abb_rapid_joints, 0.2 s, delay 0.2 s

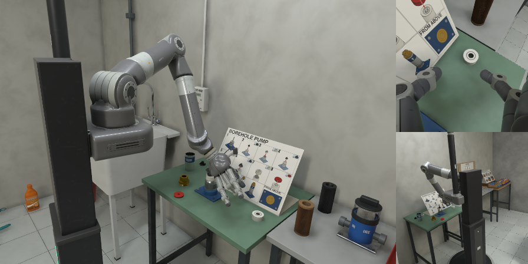R joints -36 65 -29 128 50 -31 130, 526 -125 106, 43 -56 -71, -75 -66 6, 70, tips 0 -49 176, 30 121 160, 0 44 178, -30 124 157. Torso joints 937. Base. Camera -174 -838 659, 53 79 -30, 84 -55 4
MoveAbsJ [-36.2,64.8,-28.9,128.2,50.2,-31.4,130.4], vmax, fine, tool0;
g_MoveTo 69.7;
Set_thumb [0.0,-49.0,175.9];
Set_index [30.3,120.9,160.4];
Set_middle [0.0,44.0,178.1];
Set_ring [-30.3,124.2,156.6];
Set_torso [937.2];
Set_base [0.0,0.0,0.0];

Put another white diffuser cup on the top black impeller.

MoveAbsJ [-16.7,66.6,-25.3,131.0,24.7,-57.8,139.0], vmax, fine, tool0;
g_MoveTo 69.8;
Set_thumb [0.0,-47.8,175.9];
Set_index [30.3,125.8,156.5];
Set_middle [0.0,45.6,178.1];
Set_ring [-30.3,125.3,156.5];
